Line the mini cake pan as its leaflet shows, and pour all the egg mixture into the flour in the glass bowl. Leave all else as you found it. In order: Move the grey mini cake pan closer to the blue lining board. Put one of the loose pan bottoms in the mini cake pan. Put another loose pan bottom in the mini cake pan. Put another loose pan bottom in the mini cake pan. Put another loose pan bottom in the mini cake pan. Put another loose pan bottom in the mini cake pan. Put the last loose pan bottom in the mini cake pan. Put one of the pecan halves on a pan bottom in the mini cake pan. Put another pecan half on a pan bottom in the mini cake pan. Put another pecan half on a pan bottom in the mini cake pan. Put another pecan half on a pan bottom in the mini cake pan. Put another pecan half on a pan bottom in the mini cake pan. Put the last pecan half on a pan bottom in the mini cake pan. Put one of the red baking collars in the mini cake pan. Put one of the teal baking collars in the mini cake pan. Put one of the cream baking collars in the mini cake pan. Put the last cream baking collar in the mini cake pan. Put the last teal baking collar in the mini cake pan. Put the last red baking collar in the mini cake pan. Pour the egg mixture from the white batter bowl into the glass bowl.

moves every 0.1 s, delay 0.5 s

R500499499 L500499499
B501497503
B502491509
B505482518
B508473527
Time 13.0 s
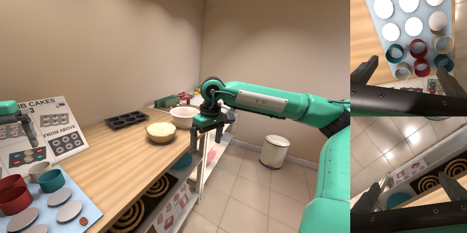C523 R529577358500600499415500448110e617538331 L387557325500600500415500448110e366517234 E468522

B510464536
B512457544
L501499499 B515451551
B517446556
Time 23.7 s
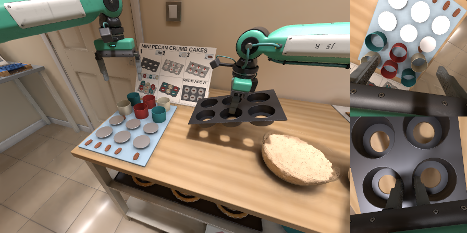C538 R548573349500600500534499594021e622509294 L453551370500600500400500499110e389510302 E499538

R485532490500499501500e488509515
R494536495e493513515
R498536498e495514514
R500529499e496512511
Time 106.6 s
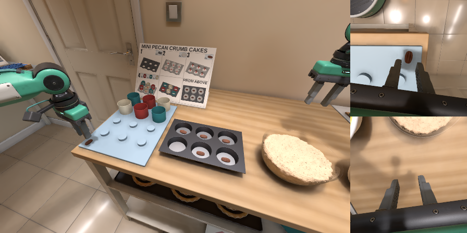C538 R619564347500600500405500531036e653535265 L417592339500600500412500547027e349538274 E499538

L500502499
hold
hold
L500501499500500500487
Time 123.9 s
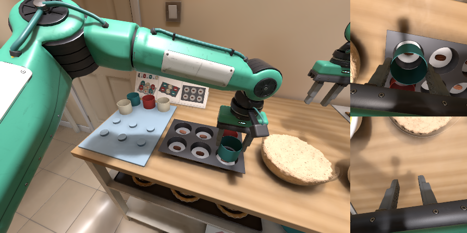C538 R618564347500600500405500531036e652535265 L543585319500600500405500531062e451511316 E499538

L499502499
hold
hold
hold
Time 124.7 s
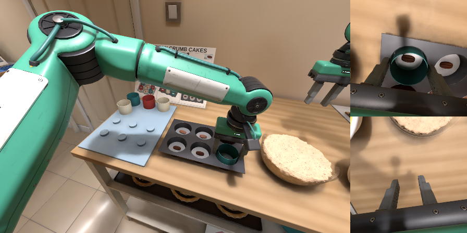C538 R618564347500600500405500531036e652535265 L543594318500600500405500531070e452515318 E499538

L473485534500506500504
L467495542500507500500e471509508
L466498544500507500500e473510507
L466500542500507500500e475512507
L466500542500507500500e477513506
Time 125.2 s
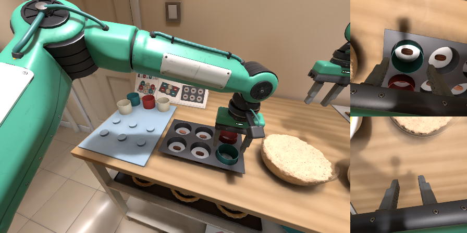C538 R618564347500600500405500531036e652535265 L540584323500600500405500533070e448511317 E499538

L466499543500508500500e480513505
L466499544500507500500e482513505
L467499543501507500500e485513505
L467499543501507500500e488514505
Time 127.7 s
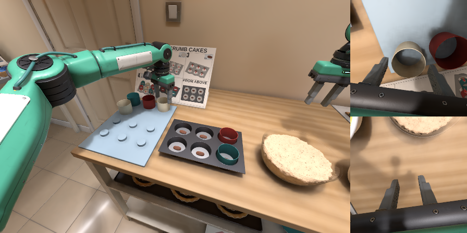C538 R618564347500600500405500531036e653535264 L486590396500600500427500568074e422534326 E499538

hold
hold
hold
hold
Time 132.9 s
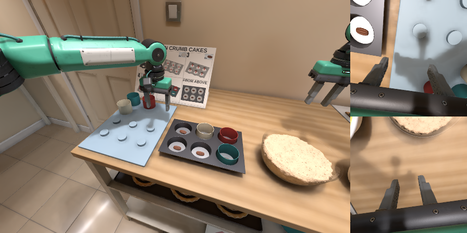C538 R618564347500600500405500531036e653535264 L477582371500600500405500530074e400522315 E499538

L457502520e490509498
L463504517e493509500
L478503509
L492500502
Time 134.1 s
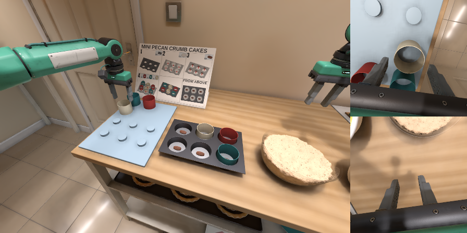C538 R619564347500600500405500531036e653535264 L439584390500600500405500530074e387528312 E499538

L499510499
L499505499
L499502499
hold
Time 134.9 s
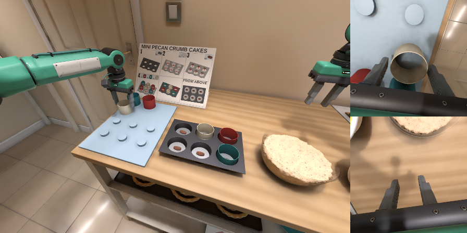C538 R619564347500600500405500531036e653535264 L439593390500600500405500530074e386532312 E499538

hold
hold
L507485493e504491499
L517472485e505484497
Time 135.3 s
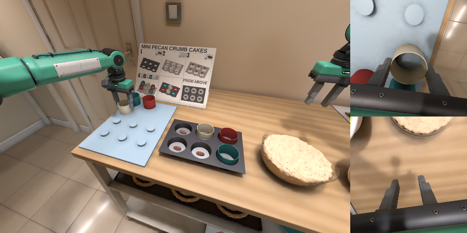C538 R619564347500600500405500531036e653535264 L439593390500600500405500530062e386532312 E499538

L528474477e506484497
L535484471
L539492468
L540497467
L540499468e513491503
L540499468e516490504
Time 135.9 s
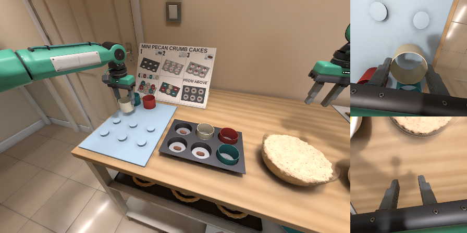C538 R619564347500600500405500531036e653535264 L446585385500600500405500530062e387527311 E499538

L540499467e518492506
L540499467e519493506
L540499468e522493507
L540499468e524492507
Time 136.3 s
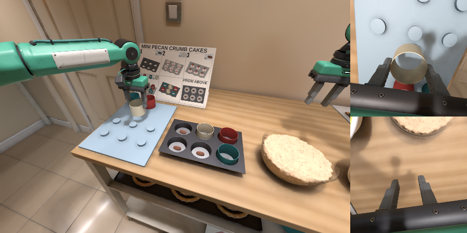C538 R619564347500600500405500531036e653535264 L464583371500600500405500530062e391522311 E499538

L540499468
L540499468
L540499468
L540499468e533491504
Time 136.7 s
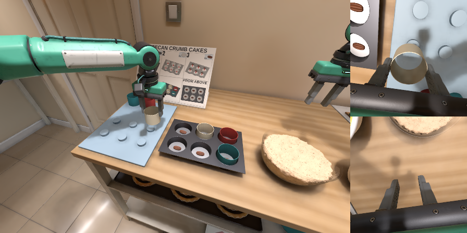C538 R619564347500600500405500531036e653535264 L482583357500600500405500530062e399518313 E499538

L540500467
L539500467
L536502471
L531504475
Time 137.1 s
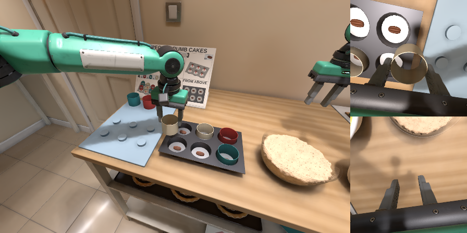C538 R618564347500600500405500531036e653535264 L500583343500600500405500530062e411515316 E499538

L518503484500500500500
L505500494
hold
hold
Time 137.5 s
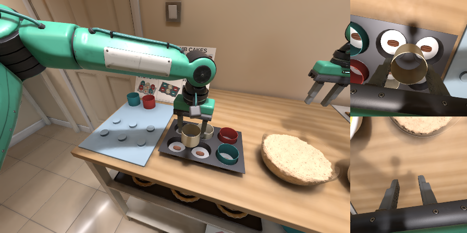C538 R618564347500600500405500531036e653535265 L517583329500600500405500530062e426511317 E499538

hold
hold
L500507499e503501501
L499514498
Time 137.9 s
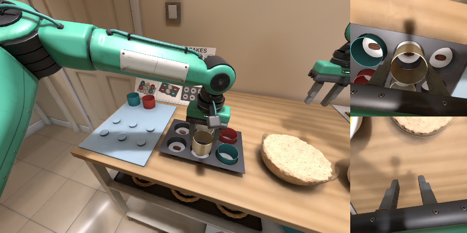C538 R618564347500600500405500531036e652535265 L522584325500600500405500530062e431511317 E499538

L499518498
L499518499
L499512499
L499506499501500500508
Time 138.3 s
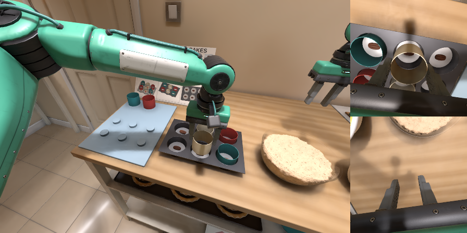C538 R618564347500600500405500531036e653535265 L522586325500600500405500530062e431511318 E499538

hold
hold
L499499499
hold
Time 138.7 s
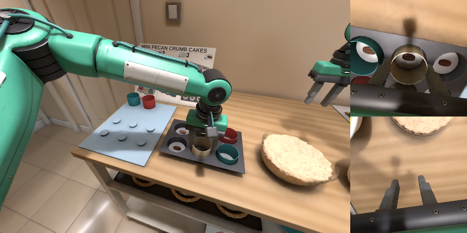C538 R618564347500600500405500531036e653535265 L522593325500600499405500530062e432514319 E499538

hold
L499481500
L496465503e493487493
L483470515e483492494
L470485528499500500504e474503499
L464495536e471509501
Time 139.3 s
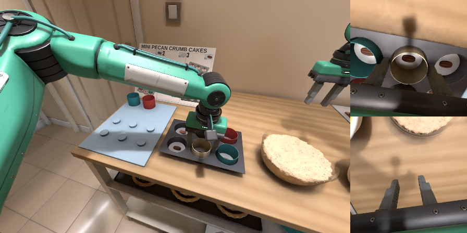C538 R618564347500600500405500531036e653535265 L522594325500600500405500530070e432514319 E499538

L463499538e473510501
L464499538e475511500
L464499537e477511500
L464500537501500500500e479511500
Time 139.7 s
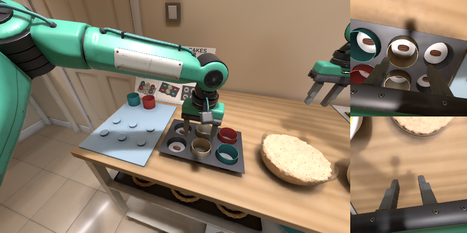C538 R618564347500600500405500531036e653535265 L514582334500600500405500530074e425511317 E499538

L464499537e482510500
L464499538e485510500
L464499538e487511501
L463499537e489511501
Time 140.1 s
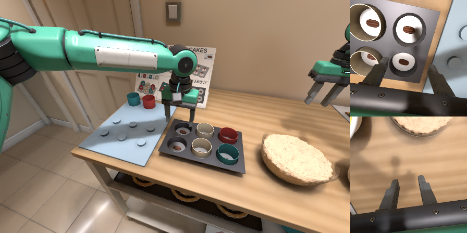C538 R618564347500600500405500531036e653535265 L500582349500600499405500531074e413516317 E499538

L463499537e492511502
L464500537e495511503
L464499538e499510504
L464499537e502511505
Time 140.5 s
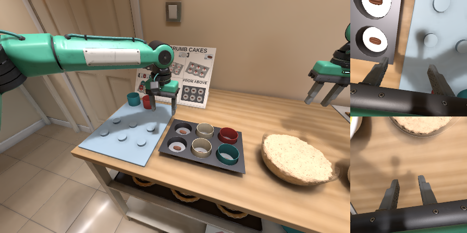C538 R618564347500600500405500531036e653535264 L485582366500600500405500531074e405520317 E499538

L464499537e505512507
L464499538e508512508
L464500537e513511509
L467502534
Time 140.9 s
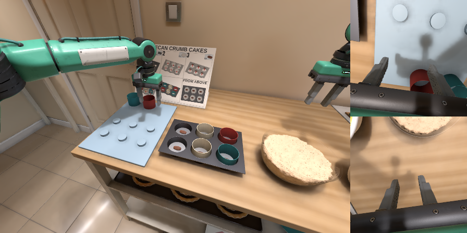C538 R619564347500600500405500531036e653535264 L469582384500600500405500531074e402524317 E499538

L472504529
L483503517
hold
hold
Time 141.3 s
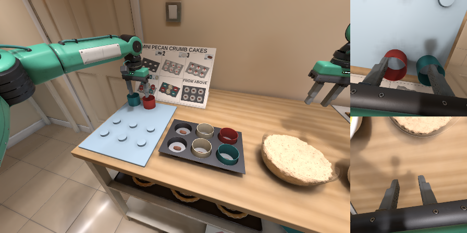C538 R619564347500600500405500531036e653535264 L453583401500600500405500531074e405529320 E499538

hold
hold
hold
L499508499
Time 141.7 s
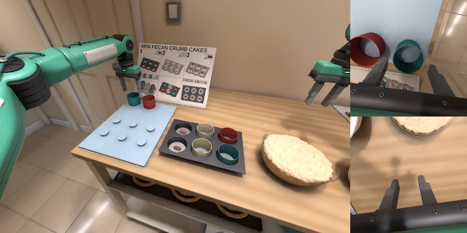C538 R619564347500600500405500531036e653535264 L445584409500600500405500531074e408533322 E499538

L499515498
L499518498
L499517499500500499500
L499512499
L499506499
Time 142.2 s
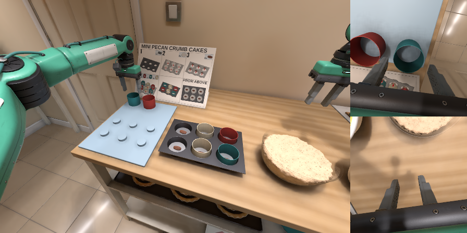C538 R619564347500600500405500531036e653535264 L445584409500600500405500531074e408533322 E499538

hold
hold
L499499498500500500486
hold
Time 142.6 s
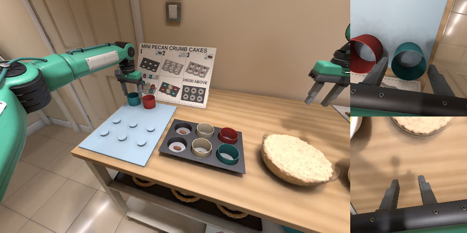C538 R619564347500600500405500531036e653535264 L445592409500600500405500531074e406537323 E499538

hold
hold
hold
hold
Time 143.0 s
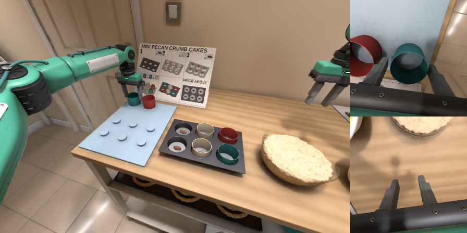C538 R619564347500600500405500531036e653535264 L445593409500600500405500531074e406537323 E499538

L499480499e508491500
L501462497e511483500
L512459488e506481496
L523469478e501482495
L531482470e497485494
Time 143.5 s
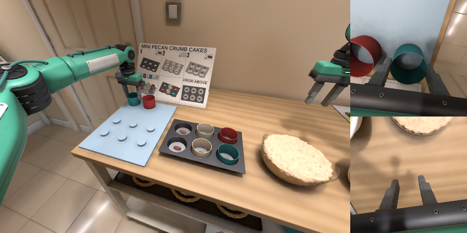C538 R619564347500600500405500531036e653535264 L445593409500600500405500531062e406537323 E499538

L536494465e496489495
L538499464e498492496
L539500464e503492498
L539500463e506492499
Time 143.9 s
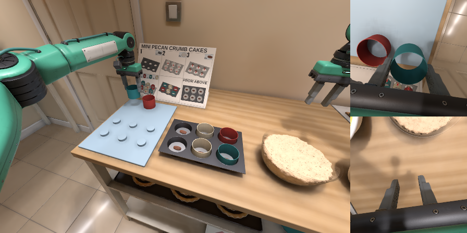C538 R619564347500600500405500531036e653535264 L451578404500600500405500531062e407528321 E499538

L539499463e508493500
L539499464e511493501
L539499464e514493501
L539499463e517493502
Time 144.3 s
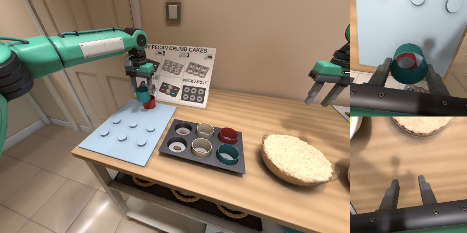C538 R619564347500600500405500531036e653535264 L467577389500600501405500530062e405523318 E499538

L539499464e519493502
L538501464e521494503
L537505465e522496503
L531514471
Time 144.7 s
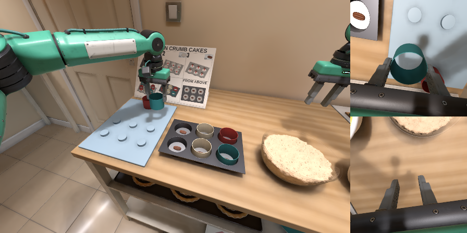C538 R619564347500600500405500531036e653535264 L485577373500600500405500531062e409519317 E499538

L522522478
L511516488
hold
L499499499
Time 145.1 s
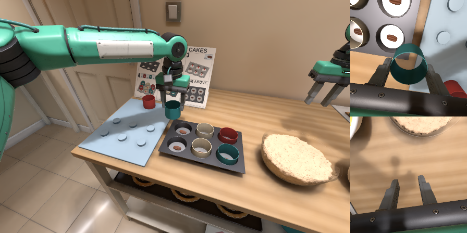C538 R618564347500600500405500531036e653535265 L502578358500600500405500531062e417515318 E499538

hold
hold
L499502500
L498506500
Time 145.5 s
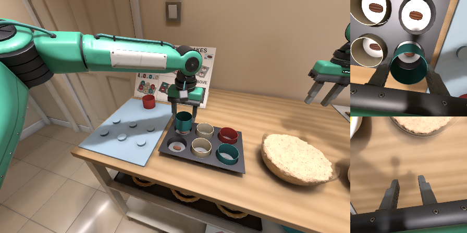C538 R618564347500600500405500531036e653535264 L509584352500600500405500531062e421517319 E499538

L498517500
L499524500e503511506
L499519499e504507504
L499508499500500500508e503504502
L499502499
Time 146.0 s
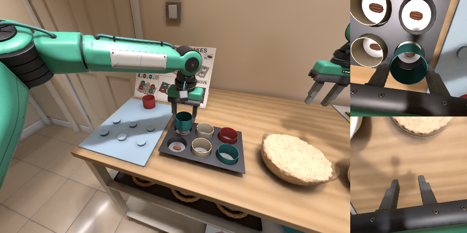C538 R618564347500600500405500531036e653535265 L509585352501600500405501531062e421518320 E499538

hold
L499499499
hold
hold
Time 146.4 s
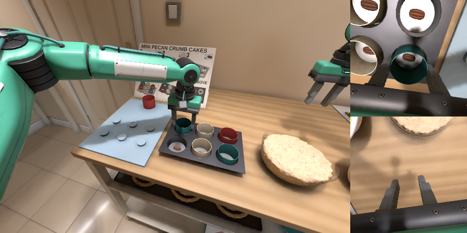C538 R618564347500600500405500531036e653535264 L508593352500600500405500531062e421521321 E499538

L499481499
L496465502
L485470515
L474485528500501500504e490501499
L468495536e488505500
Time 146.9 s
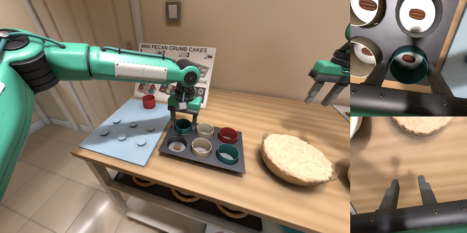C538 R618564347500600500405500531036e653535265 L508594352500600500405501531070e421521321 E499538

L466498538
L466499537
L466499537
L467499537e497509503
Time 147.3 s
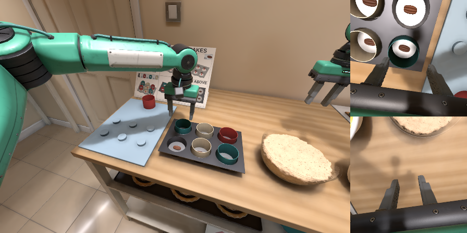C538 R618564347500600500405500531036e653535265 L503583359500600500405500531074e418518320 E499538

L466500538e500509504
L466499538e503511505
L467499537e506512506
L469502534e508513507
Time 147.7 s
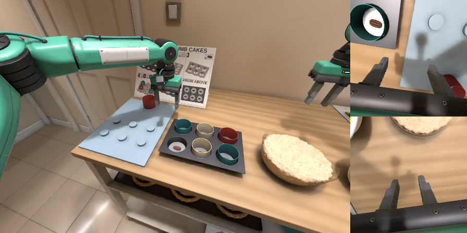C538 R618564347500600500405500531036e653535264 L488582376501600499405501531074e413523320 E499538

L473504529e509513507
L484504516
hold
hold
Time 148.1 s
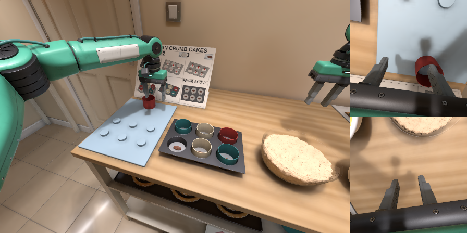C538 R619564347500600500405500531036e653535264 L474582393501600499405501531074e413527322 E499538

hold
hold
hold
L499507500
